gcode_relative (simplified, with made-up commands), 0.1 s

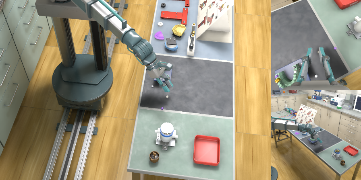R 532 620 926, 25 56 -79, 91 -41 0, 21. Base. Camera 1635 642 2367, -59 -10 -80, -15 99 -1

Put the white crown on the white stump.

G91 G1 X0.9 Y0.4 Z-4.3 A0.1 B0.1 C-0.3 S20.8
